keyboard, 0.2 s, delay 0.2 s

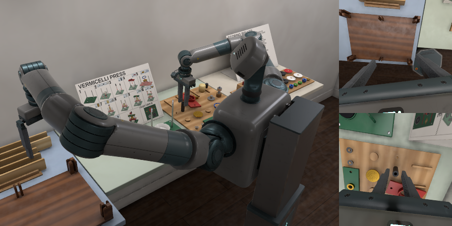R 102 1008 1622, 0 100 0, -61 0 79, 38. L -382 739 906, 0 100 0, 64 0 77, 128. Base. Camera 1080, 1 56 83, 100 -3 0

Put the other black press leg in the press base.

R> x25
